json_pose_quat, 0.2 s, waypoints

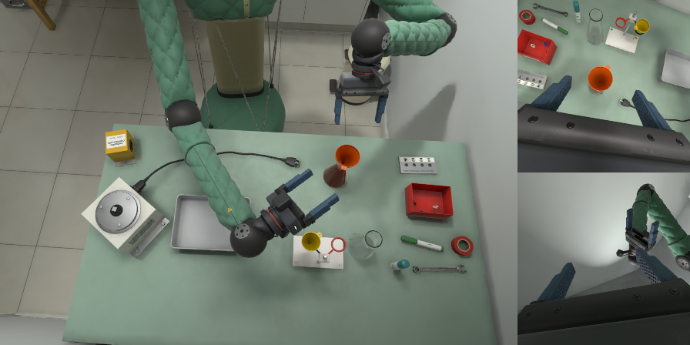R 854 188 379, -51 85 15, -77 -37 -52, 99. L 655 327 332, 57 -2 -82, -5 -100 -1, 99. Camera 1094 29 1149, -35 2 -94, 8 100 -1
{"right": {"position": [0.854, 0.188, 0.379], "rotation": [0.540, -0.634, 0.155, 0.532], "gripper": 0.099}, "left": {"position": [0.655, 0.327, 0.332], "rotation": [0.004, 0.954, -0.027, 0.297], "gripper": 0.099}}

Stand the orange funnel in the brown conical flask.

{"done": true}
